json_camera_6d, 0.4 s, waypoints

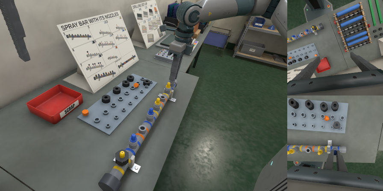R 133 -83 731, -10 78 61, 53 -48 70, 12. L -271 -50 264, -10 78 61, -63 43 -65, 128. Base. Camera 470, 10 -78 -61
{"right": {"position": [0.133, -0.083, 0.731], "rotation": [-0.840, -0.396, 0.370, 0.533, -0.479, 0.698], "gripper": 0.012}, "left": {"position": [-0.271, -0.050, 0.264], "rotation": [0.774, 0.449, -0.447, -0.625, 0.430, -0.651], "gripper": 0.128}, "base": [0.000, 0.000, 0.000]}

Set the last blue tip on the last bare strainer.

{"right": {"position": [0.132, -0.083, 0.731], "rotation": [-0.840, -0.396, 0.370, 0.533, -0.478, 0.698], "gripper": 0.024}, "left": {"position": [-0.271, -0.050, 0.264], "rotation": [0.774, 0.448, -0.447, -0.625, 0.430, -0.651], "gripper": 0.128}, "base": [0.000, 0.000, 0.000]}
